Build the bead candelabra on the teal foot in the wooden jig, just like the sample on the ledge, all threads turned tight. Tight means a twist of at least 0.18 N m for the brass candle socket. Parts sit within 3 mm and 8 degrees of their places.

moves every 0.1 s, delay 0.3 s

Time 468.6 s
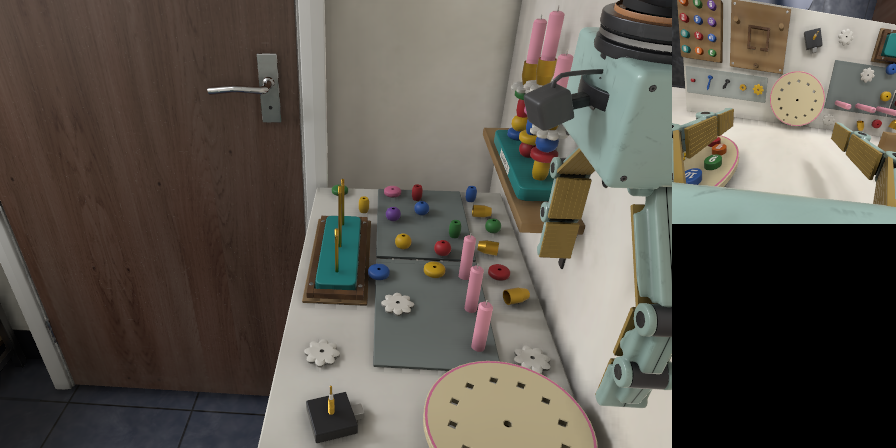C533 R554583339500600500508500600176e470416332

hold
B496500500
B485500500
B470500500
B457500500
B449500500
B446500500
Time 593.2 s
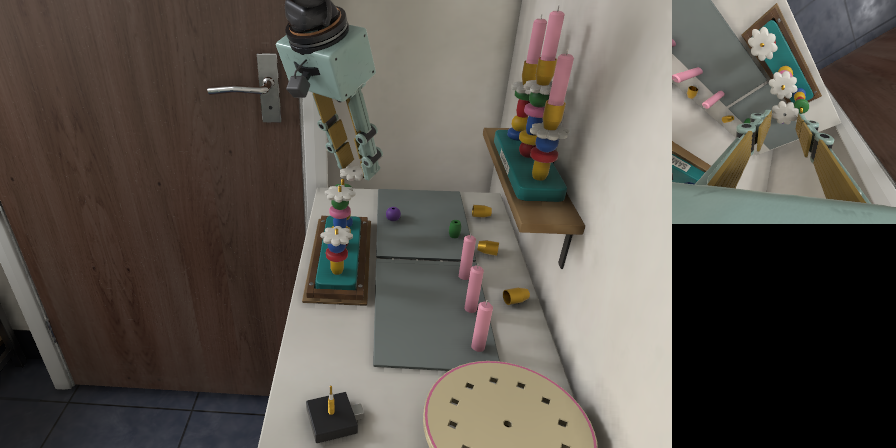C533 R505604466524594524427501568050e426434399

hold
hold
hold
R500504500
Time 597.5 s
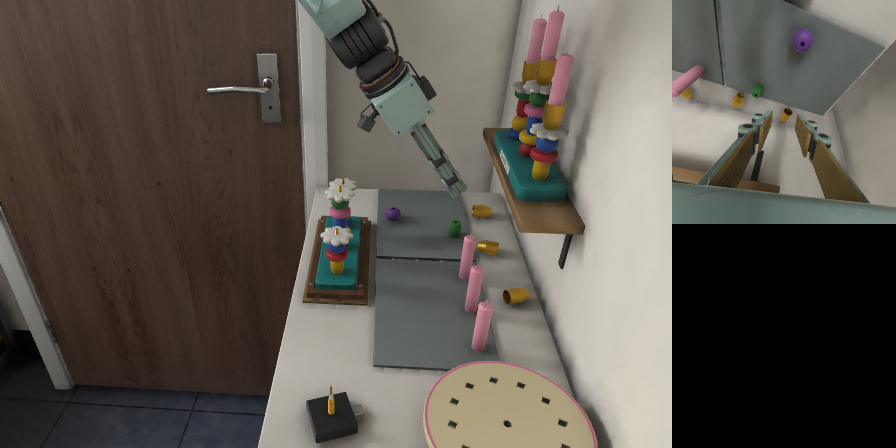C533 R562626485559581499498502600047e445481426

R511511503
R503505501
R501503500
hold
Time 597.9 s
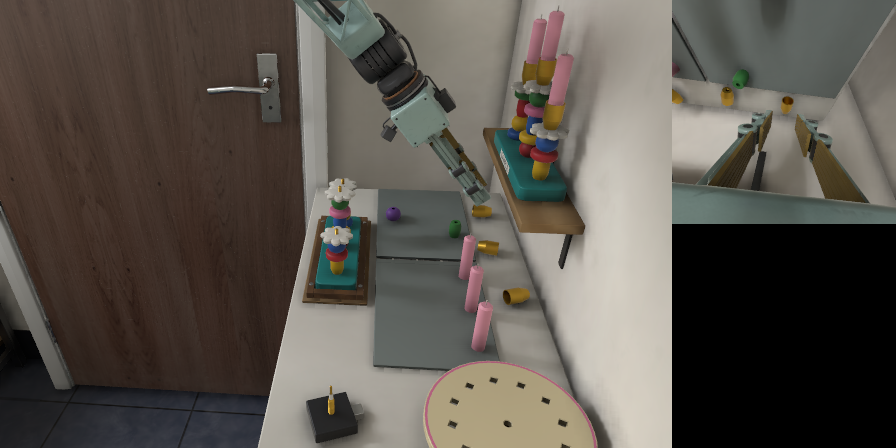C533 R571632488563577492511501599047e448495431

hold
R500502500
R500511500501501500500
R500521500
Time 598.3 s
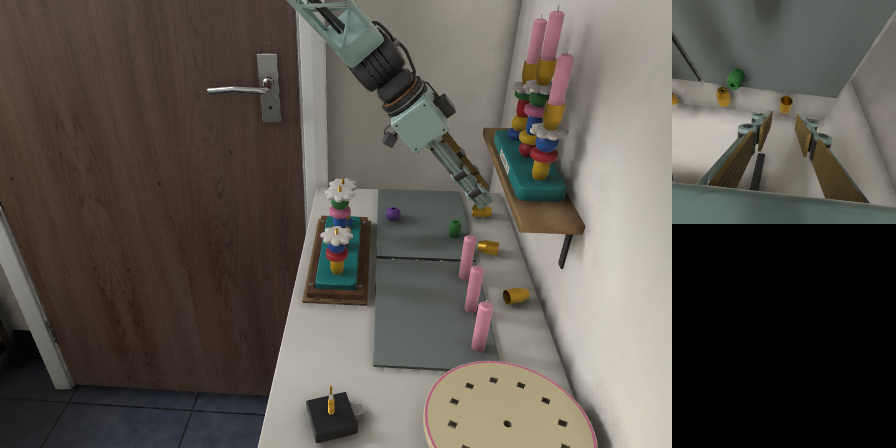C533 R571633488565576493511500599047e448496431

R501521500500501500500
R500513500
R499506500
hold
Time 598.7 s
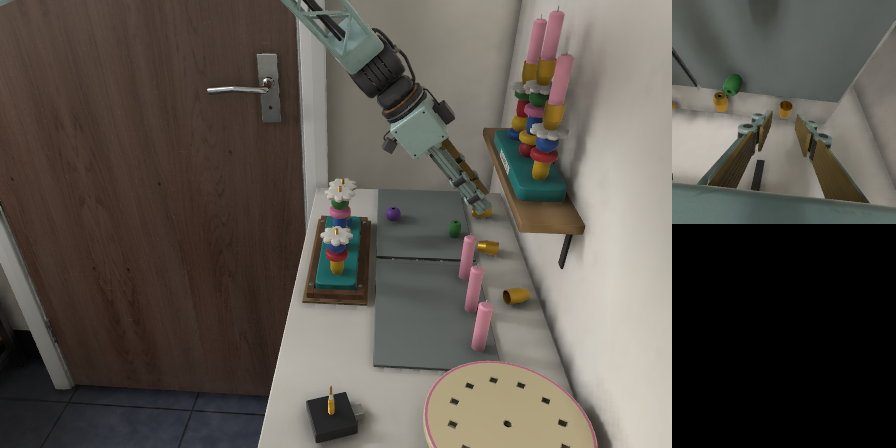C533 R571639488564576492512500599047e450501432

hold
R500499499500500500474
hold
R500500500
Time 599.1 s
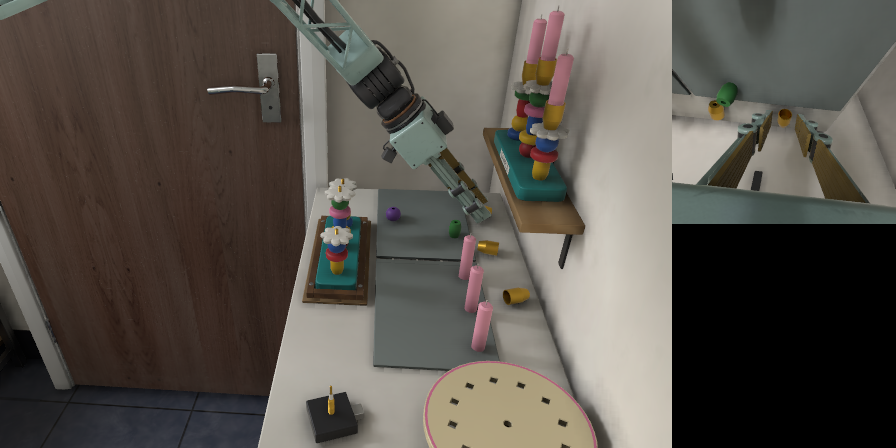C533 R571641488565576492512500599047e450502432

hold
hold
hold
R500500500500500500493
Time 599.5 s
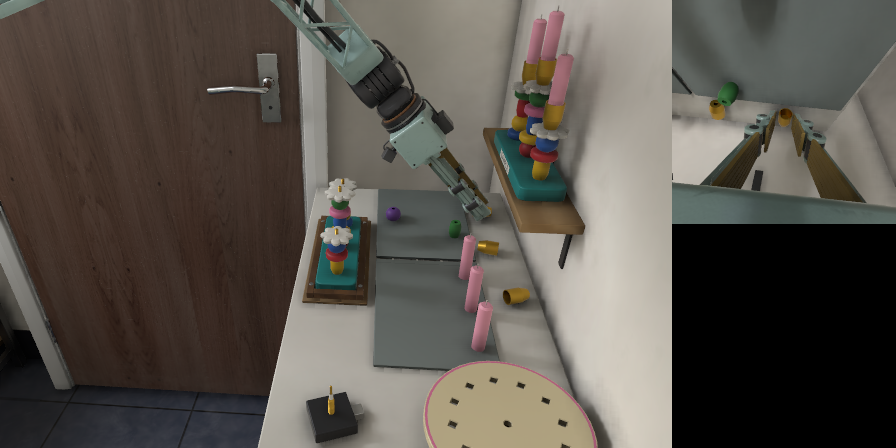C533 R571641488565576492512500599026e450502432

R500500500500500500504
hold
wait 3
R499486499
R496473496501501501500
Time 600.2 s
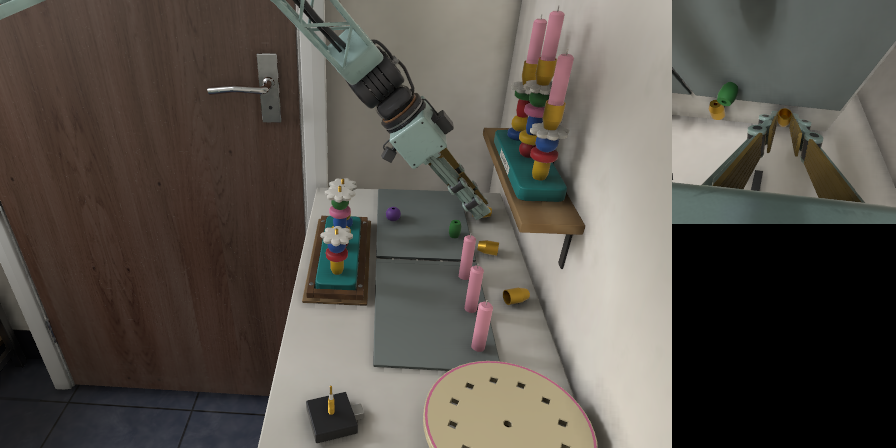C533 R571641488565576492512500599025e450502432

R487467489504503507500
R480472482506506514500
R474479477508507518500
R471486477509507520500
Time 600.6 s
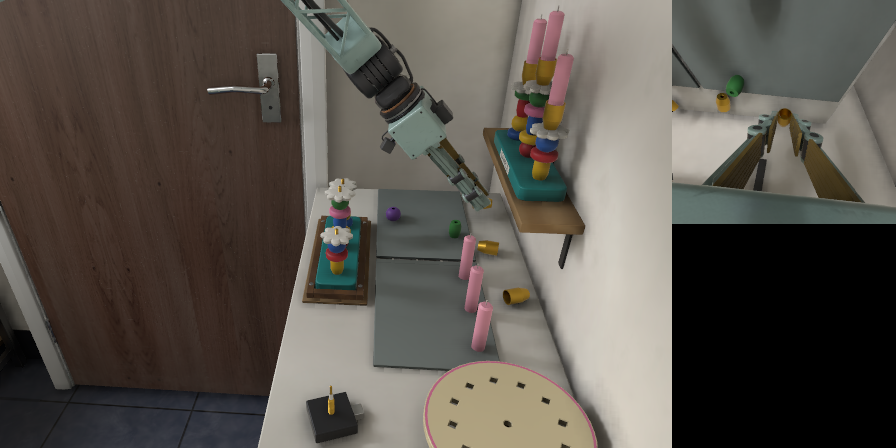C533 R569632486563577493514498599025e448492429

R471490475510507520500
R470490475510507521500
R469489474510507521500
R468489474511507522500
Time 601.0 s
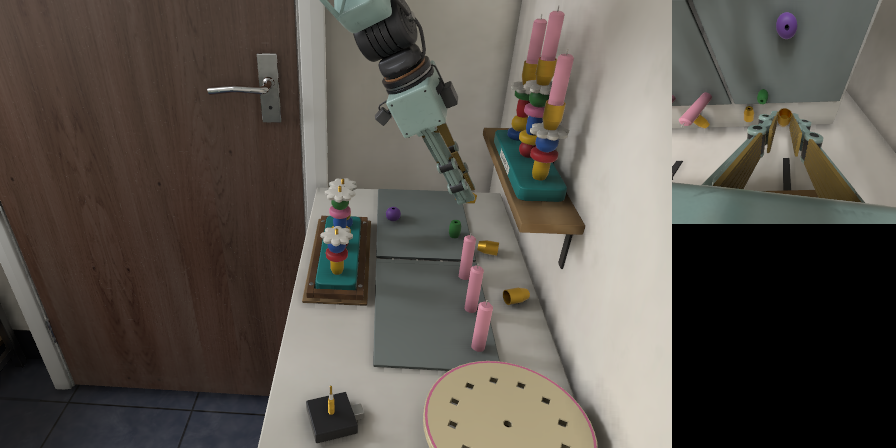C533 R556625474540592499527489596025e449476418

R466489472511508523500
R464487470512508524500
R462486469513508525500
R461485467514509527500
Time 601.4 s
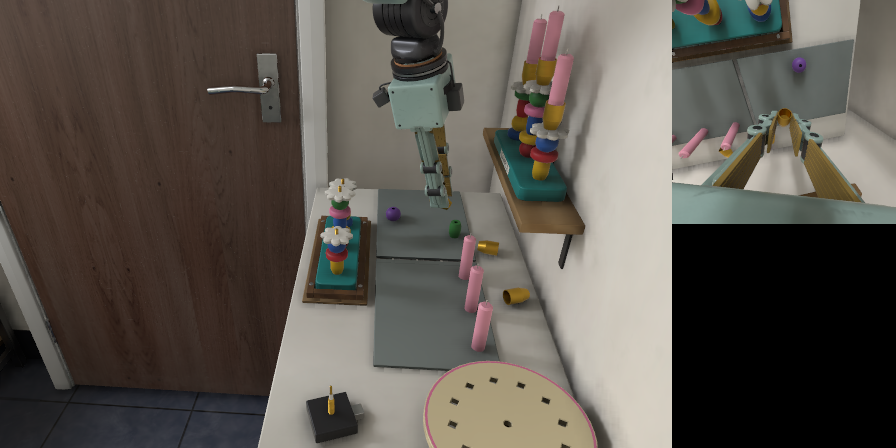C533 R544620464517598509539485591025e452465404

R461485468514509527500
R460486468514508527500
R460485467514508527500
R461485467515509527500
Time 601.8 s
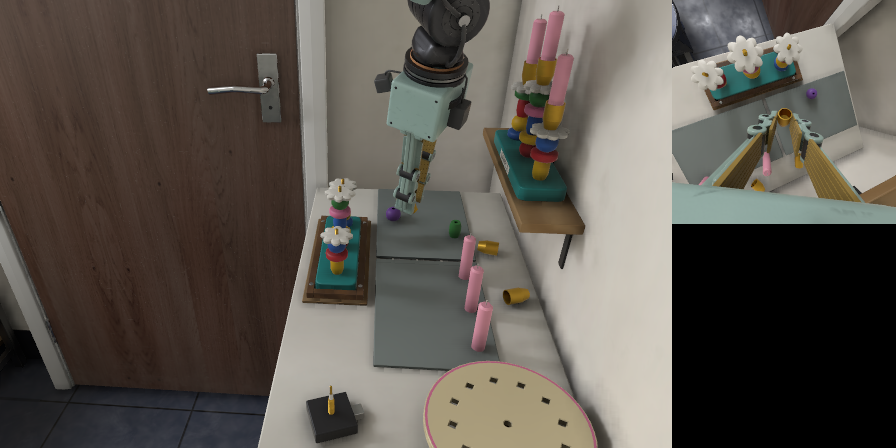C533 R527615450487596527556485581025e457458387

R462486468515509527500
R466489472513507525500
R474495478511505520500
R483503485507503514500
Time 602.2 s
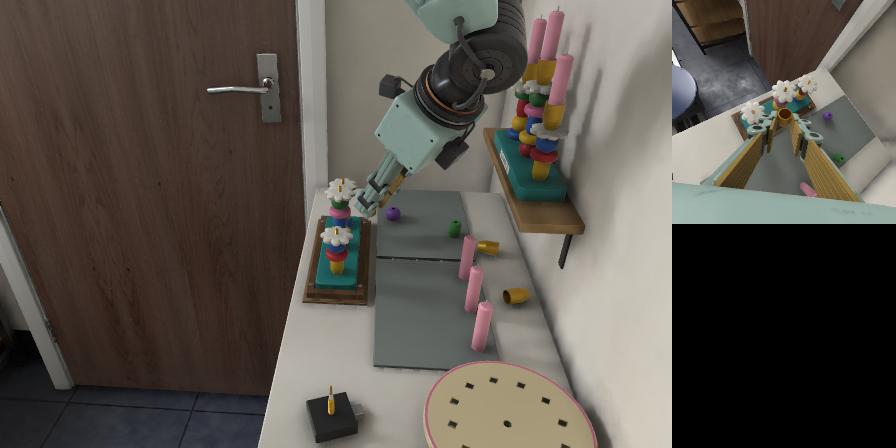C533 R510609436462579548571492570025e464458369

R491510492
R496510498
R499506500
hold
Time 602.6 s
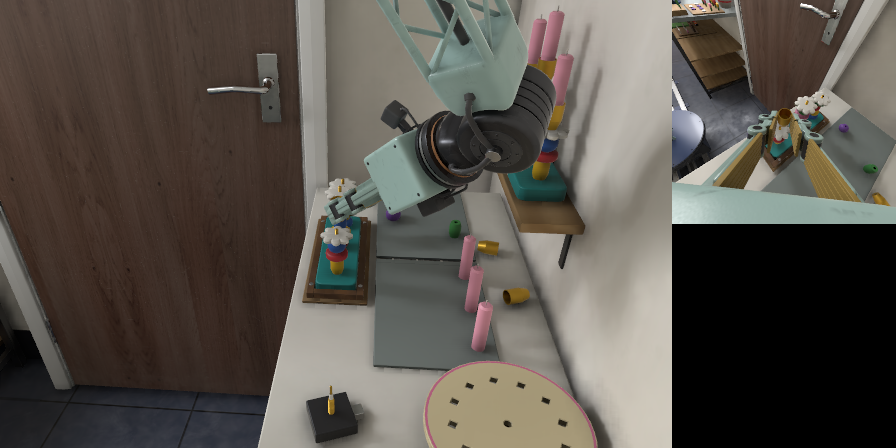C533 R502609429451564558576500565025e470464361

hold
hold
hold
R499501500498500498500
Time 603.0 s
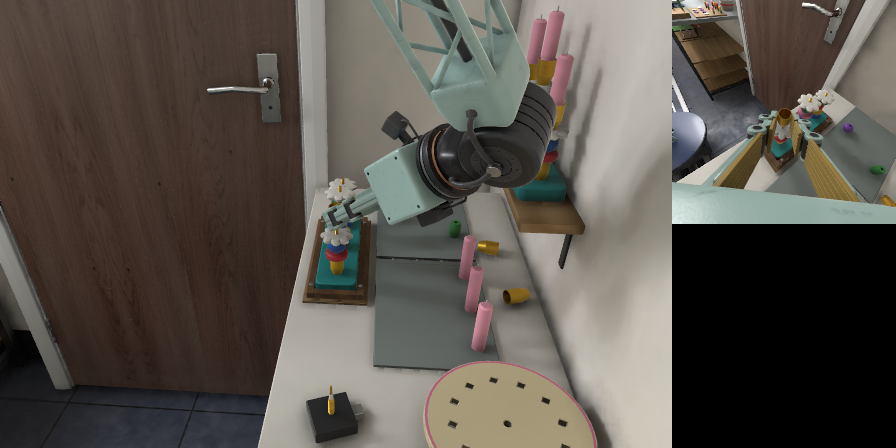C533 R502610429450565558576500565025e471465361

R499501501496500496500
R500500501494500495500
R500501500494500496500
R500503500
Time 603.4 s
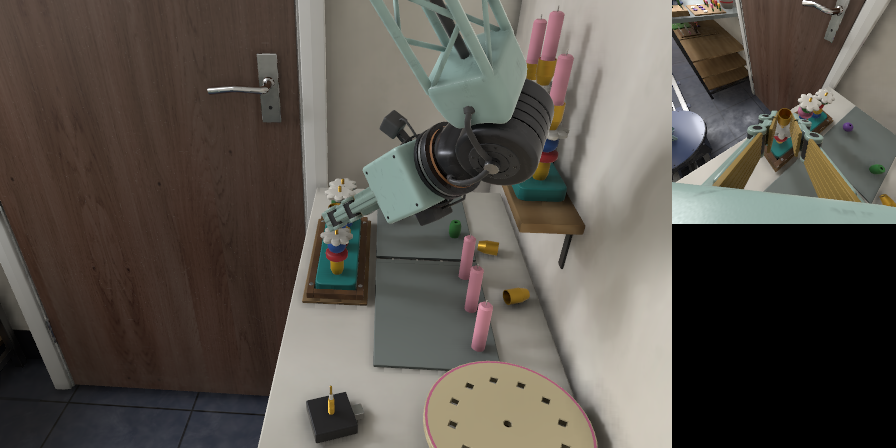C533 R502611429452567556576500565025e470463362

R500505500499500499500
R500506500
R500506500
hold
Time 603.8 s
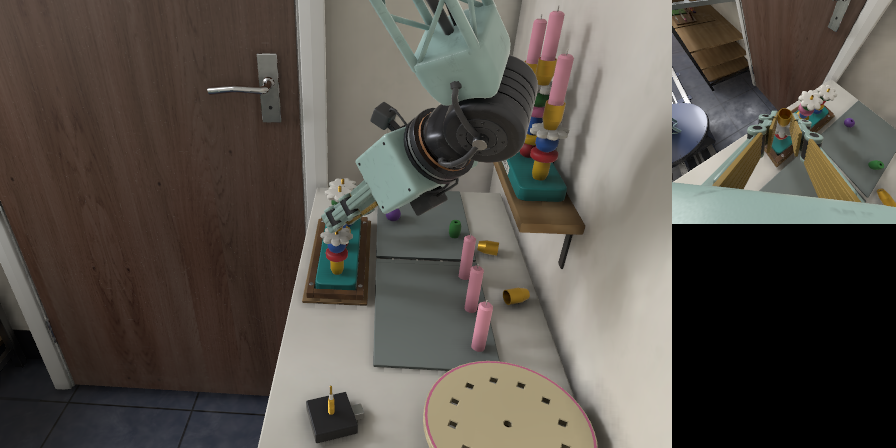C533 R502612429454572553576500565025e467460364

hold
hold
R500500500500500500500
hold
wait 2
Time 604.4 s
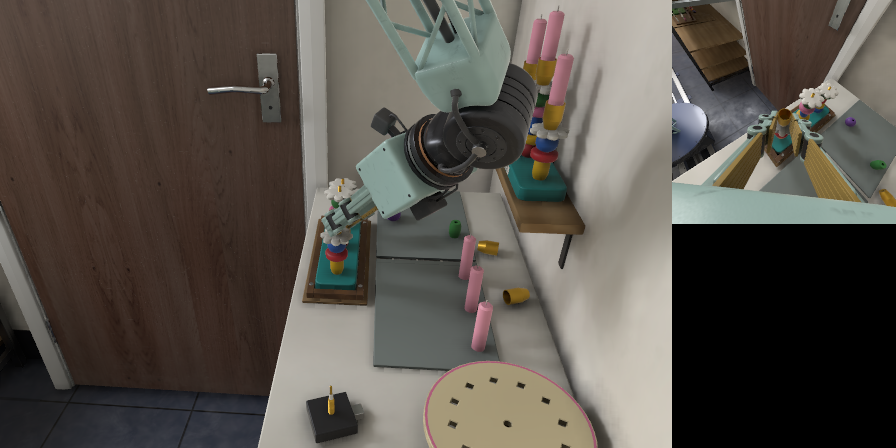C533 R502613429454571553576500565025e468461364

R500500500500500500512
hold
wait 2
R500500500498500498500
R499500501493500494500
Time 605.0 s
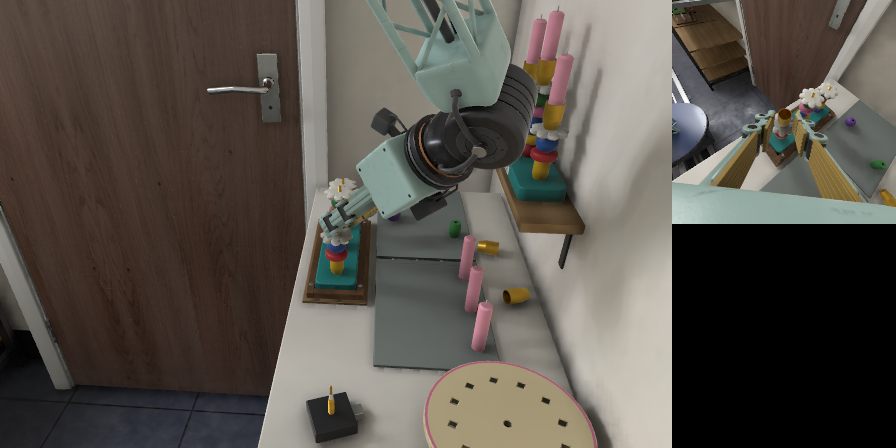C533 R502613429454571553576500565038e468461364

R497499503486499488500
R496498505478497481500
R496496506475491476500
R497496506477481475500
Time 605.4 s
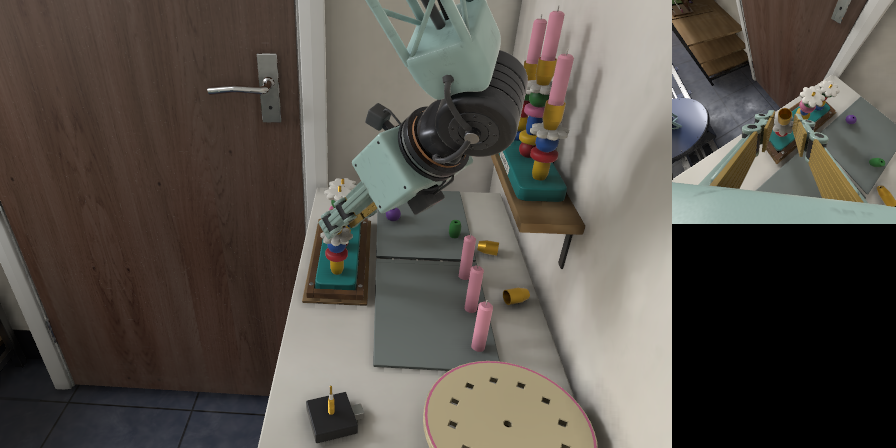C533 R501613429460579546576500565038e463455367

R499498506481472478500
R499499505487465483500
R499499503492461487500
R499499501496460491500
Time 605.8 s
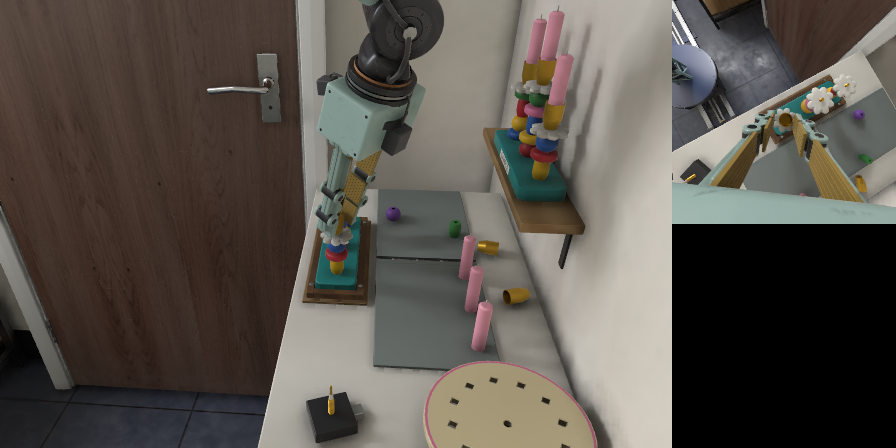C533 R500612431485598511552499586038e445441383

R499500501498460494500
R499501501499460496500
R499501501500460497500
R500500500500460497500
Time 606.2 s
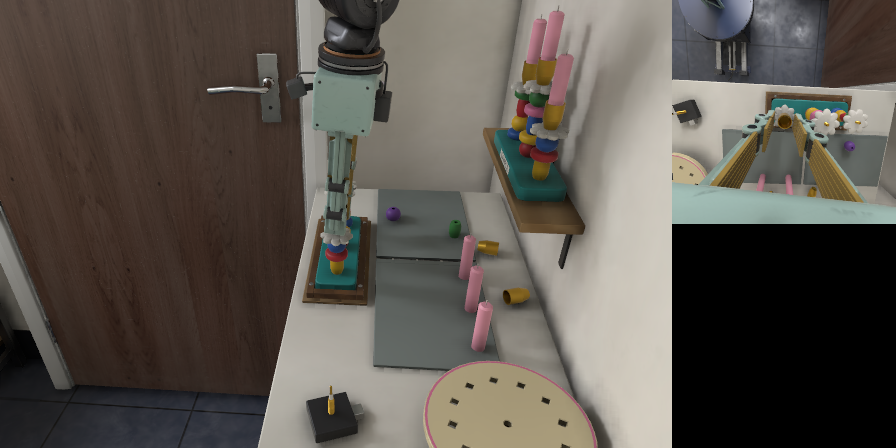C533 R499612432494600501501499600038e438439390

R500500500501460498500
R499500500501461499500
R500500500500460499500
R500500500500460499500
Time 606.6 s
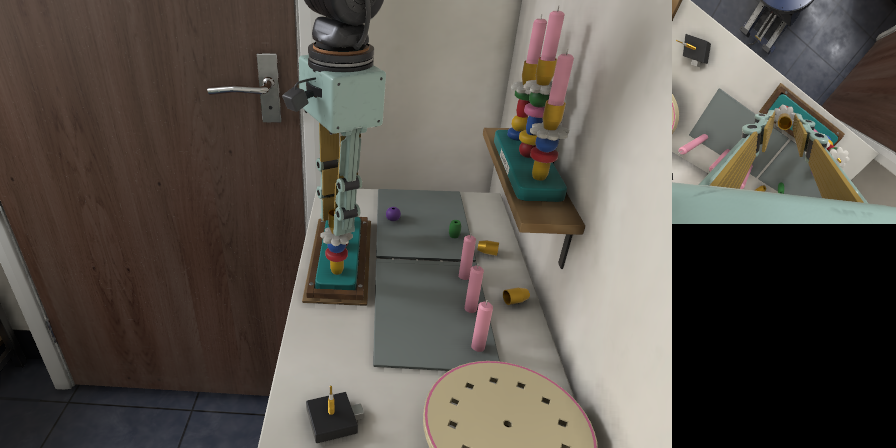C533 R499612432498600499444500583038e436438391

R500500500501460500500
R500500500501460500500
R500499500501460500500
R500500500500460500500
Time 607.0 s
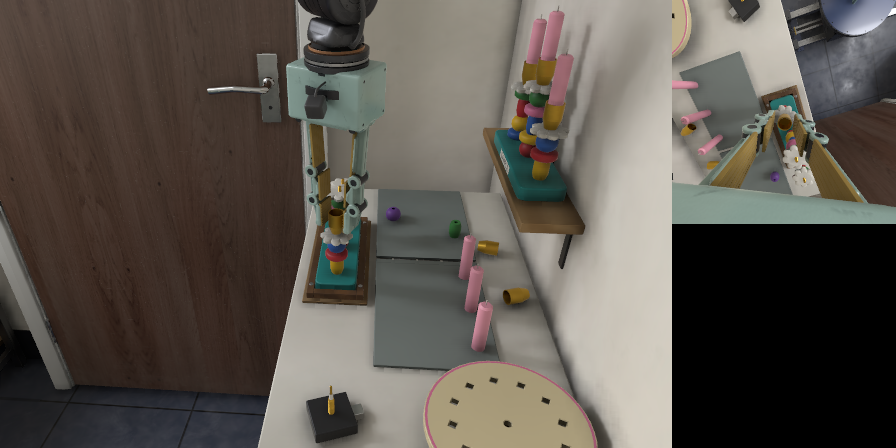C533 R499612432499600499407500536038e436437391

R500500500500460499500
R500500501500460500500
R500499500500460500500
R500500500500460500500
